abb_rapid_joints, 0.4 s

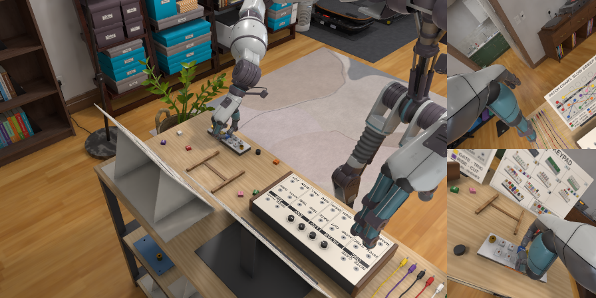R joints 72 65 -87 115 31 -50 65, 617 -279 32, 0 0 -100, 99 12 0, 3, tips 24 41 133, 27 73 136, 9 55 79. L joints 99 64 -60 88 73 -80 20, 771 487 483, 0 0 -100, -100 0 0, 119, tips 22 14 152, 30 -130 154, 6 -130 154. Torso joints 534. Base. Camera 1186 669 936, -38 -65 -66, -86 52 -1
T_ROB_R: MoveAbsJ [72.3,65.0,-87.4,115.1,30.8,-50.3,64.5], vmax, fine, tool0;
T_ROB_R: g_MoveTo 3.2;
T_ROB_R: Set_thumb [24.3,40.6,132.9];
T_ROB_R: Set_index [26.7,73.4,135.5];
T_ROB_R: Set_middle [8.9,54.9,78.8];
T_ROB_L: MoveAbsJ [98.6,64.0,-59.6,87.8,72.8,-80.4,20.4], vmax, fine, tool0;
T_ROB_L: g_MoveTo 119.0;
T_ROB_L: Set_thumb [21.5,13.5,151.9];
T_ROB_L: Set_index [29.9,-129.7,153.6];
T_ROB_L: Set_middle [5.8,-130.2,154.5];
Set_torso [534.2];
Set_base [0.0,0.0,0.0];

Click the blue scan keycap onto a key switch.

T_ROB_R: g_MoveTo 4.1;
T_ROB_R: Set_thumb [24.3,39.6,132.9];
T_ROB_R: Set_index [26.7,74.4,135.5];
T_ROB_R: Set_middle [8.9,54.1,79.0];
Set_base [-0.2,0.0,0.0];
